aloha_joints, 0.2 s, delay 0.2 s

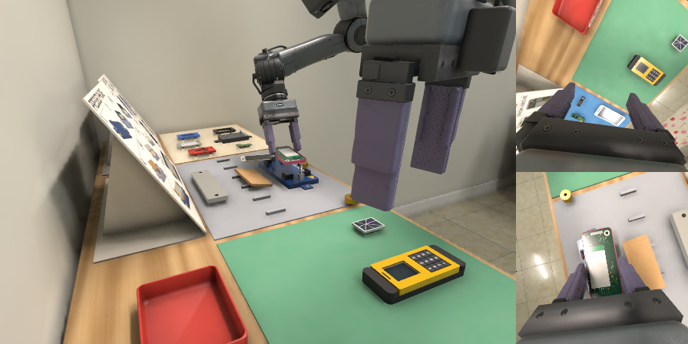R joints -19 -1 16 99 -74 -54 163, 290 -164 76, 15 47 -87, 96 -29 1, 57. L joints 21 1 13 83 -5 -101 93, 548 327 216, 5 -3 -100, -98 -18 -4, 94. Torso joints 636. Base. Camera 776 464 311, -50 -79 -35, -83 55 -5
[0.362, 0.020, 0.224, 1.451, -0.088, -1.771, 1.615, 1.00, -0.336, -0.017, 0.284, 1.728, -1.298, -0.949, 2.837, 0.61, 0.636, 0.000, 0.000, 0.000]

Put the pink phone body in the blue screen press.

[0.362, 0.020, 0.223, 1.449, -0.088, -1.769, 1.615, 1.00, -0.308, 0.061, 0.283, 1.600, -1.301, -0.880, 2.724, 0.51, 0.637, 0.000, 0.000, 0.000]
